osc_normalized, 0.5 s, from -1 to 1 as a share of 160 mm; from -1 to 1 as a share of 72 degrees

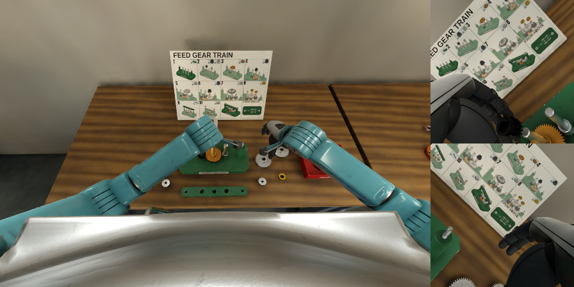R 398 -196 152, 0 0 -100, 100 0 0, 83, tips 15 -2 124, 24 96 126, 6 95 125. L 411 8 162, 0 1 -100, -100 0 0, 21, tips 15 -27 124, 24 -63 125, 6 -63 126. Base. Camera 86 -2 697, 50 -1 -87, -1 -100 0

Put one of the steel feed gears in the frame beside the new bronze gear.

[-0.004, -0.065, -0.602, 0.002, -0.002, -0.005, -0.73, 0.000, 0.000, 0.000, 0.000, 0.000, 0.000, 0.000, 0.000, 0.000, 0.007, -0.028, -0.081, 0.000, 0.000, 0.000, 0.87, 0.000, 0.000, 0.000, 0.000, 0.000, 0.000, 0.000, 0.000, 0.000, 0.000, 0.000, 0.000]
